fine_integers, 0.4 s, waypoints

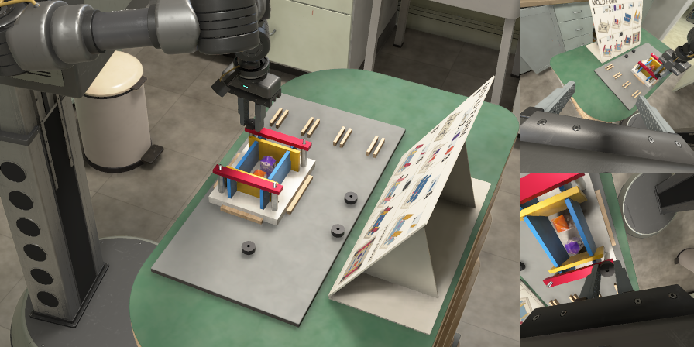R 415 -4 105, 0 0 -100, -97 26 0, 25. L 511 370 294, 43 -68 -59, -85 -53 0, 110. Base. Camera 821 -1314 1246, -21 70 -68, 96 28 -1
41489,-415,10473,19146,-24881,35,2491,51067,37033,29438,21601,-11921,10990,11000,0,0,0

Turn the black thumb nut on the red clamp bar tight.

41486,-362,10376,18904,-25058,36,3791,51025,37003,29475,21599,-11925,10995,11000,-27,0,-8
